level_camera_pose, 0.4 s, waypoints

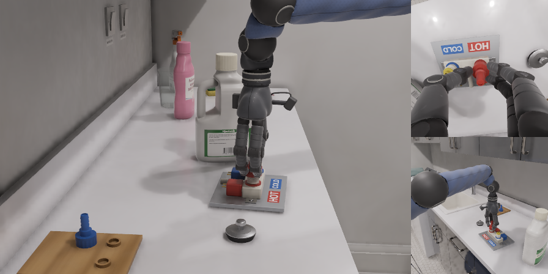R 106 383 1049, 0 100 1, -34 1 -94, 27, tips 0 -25 176, 15 24 178, -15 24 178. Base. Camera 469, 0 29 96, 100 0 0
R527596512500600501466501406027t500500500i500500500m500500500 B500500500

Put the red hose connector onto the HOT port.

R527596512500600501410500457013t500517494i500485495m500487495 B500500499
